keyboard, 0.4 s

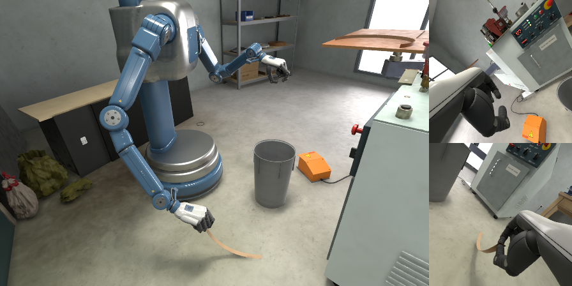R -93 982 808, 33 94 -8, 92 -34 -21, 0, tips 25 56 154, 27 73 156, 9 64 89, -14 61 80, -31 60 72. L 410 475 1534, 34 93 -12, -76 35 55, 11, tips 25 -43 155, 25 -90 157, 9 -62 105, -14 -57 94, -30 -56 84. Camera 1204, -3 51 86, 100 5 0

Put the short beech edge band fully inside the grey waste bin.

R> r35 w1 L> r34
